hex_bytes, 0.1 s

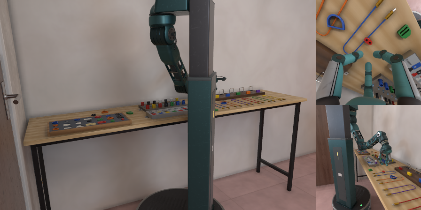R 343 356 1684, -1 100 0, -80 -1 -60, 30, tips 0 -24 153, 20 11 152, -20 11 153. Base. Camera 426, -1 24 97, 100 3 0

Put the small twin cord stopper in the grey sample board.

8517BB8807FC802843CCB800800800800800800800800800800800800
